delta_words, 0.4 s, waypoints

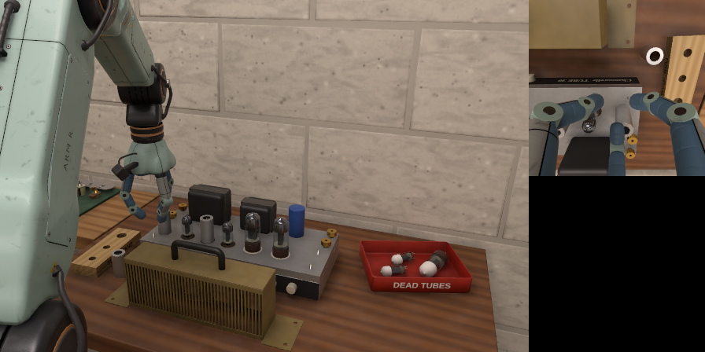R -215 398 823, 0 100 1, -63 -1 77, 34, tips 0 -25 146, 22 13 147, -21 13 146. Base. Camera 1408, 0 37 93, 100 0 0

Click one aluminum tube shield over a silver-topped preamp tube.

R left 62 down 47 near 32 tipaway 0 open 1i500500500m499500499 B500500500
